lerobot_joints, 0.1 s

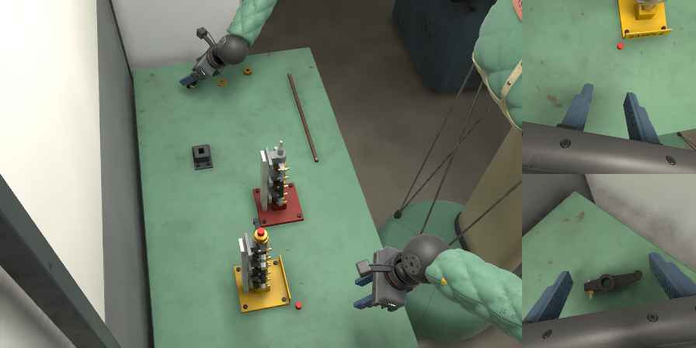R joints 66 57 -104 92 19 -60 -71, 822 -518 802, 57 -43 -69, -60 -80 0, 97. L joints 99 74 -134 132 43 -46 -123, 565 349 940, 39 -15 -91, -35 -94 0, 40. Torso joints 821. Base. Camera 856 728 1981, -12 -56 -82, -98 20 0
{"right_j1.pos": 66.1, "right_j2.pos": 57.1, "right_j3.pos": -104.0, "right_j4.pos": 92.3, "right_j5.pos": 18.6, "right_j6.pos": -60.3, "right_j7.pos": -70.9, "right_grip.pos": 88, "left_j1.pos": 99.4, "left_j2.pos": 73.9, "left_j3.pos": -134.3, "left_j4.pos": 132.5, "left_j5.pos": 42.7, "left_j6.pos": -46.4, "left_j7.pos": -122.9, "left_grip.pos": 36, "t1.pos": 821.2, "forward.pos": 0.0, "left.pos": 0.0, "turn_left.pos": 0.0}

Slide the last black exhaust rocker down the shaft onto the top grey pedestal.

{"right_j1.pos": 65.8, "right_j2.pos": 56.9, "right_j3.pos": -104.0, "right_j4.pos": 91.8, "right_j5.pos": 18.3, "right_j6.pos": -60.0, "right_j7.pos": -70.7, "right_grip.pos": 88, "left_j1.pos": 99.4, "left_j2.pos": 73.9, "left_j3.pos": -134.3, "left_j4.pos": 132.5, "left_j5.pos": 42.7, "left_j6.pos": -46.4, "left_j7.pos": -122.9, "left_grip.pos": 36, "t1.pos": 821.2, "forward.pos": 0.0, "left.pos": 0.0, "turn_left.pos": 0.0}
